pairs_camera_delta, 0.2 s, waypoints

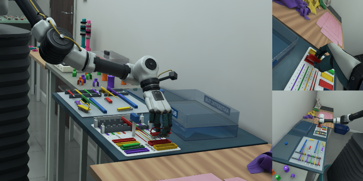R 82 137 1525, -6 97 25, 44 25 -86, 15, tips 15 32 124, 24 62 125, 6 63 125, -10 42 56, -22 41 51. Base. Camera 542, 6 -97 -24

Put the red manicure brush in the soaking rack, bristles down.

position x=-1 y=+2 z=-1 rotation rx=-0.1 ry=+0.1 rz=+0.0 grip=-15 thumb thumb_x=+1 thumb_y=+12 thumb_z=-4 index index_x=-1 index_y=-6 index_z=-2 middle middle_x=-1 middle_y=-5 middle_z=-3 ring ring_x=+0 ring_y=+0 ring_z=+0 little little_x=+0 little_y=+0 little_z=+0 | base forward=+0 left=+0 turn_left=+0.0
